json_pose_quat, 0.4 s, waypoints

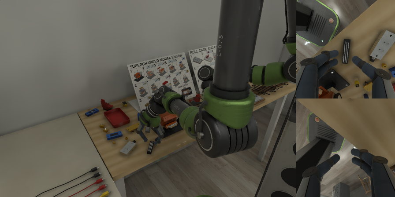R 205 -175 842, -15 -7 -99, 43 -90 0, 26, tips 0 -22 145, 12 20 146, -12 21 146. L 376 82 830, -1 0 -100, 90 43 -1, 31, tips 0 23 144, 12 -24 146, -12 -25 146. Base. Camera -36 601 1421, 55 -68 -50, -79 -61 -3
{"right": {"position": [0.205, -0.175, 0.842], "rotation": [0.019, 0.972, 0.218, -0.083], "gripper": 0.026, "thumb": [0.000, -0.022, 0.145], "index": [0.012, 0.020, 0.146], "middle": [-0.012, 0.021, 0.146]}, "left": {"position": [0.376, 0.082, 0.830], "rotation": [0.002, -0.536, -0.844, 0.003], "gripper": 0.031, "thumb": [0.000, 0.023, 0.144], "index": [0.012, -0.024, 0.146], "middle": [-0.012, -0.025, 0.146]}, "base": [0.000, 0.000, 0.000]}

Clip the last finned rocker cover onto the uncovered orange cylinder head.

{"right": {"thumb": [0.000, -0.023, 0.145], "middle": [-0.012, 0.021, 0.147]}, "left": {"position": [0.377, 0.082, 0.824], "rotation": [-0.002, -0.532, -0.847, -0.001], "gripper": 0.010, "thumb": [0.000, 0.016, 0.142], "index": [0.012, -0.018, 0.145], "middle": [-0.012, -0.018, 0.145]}}
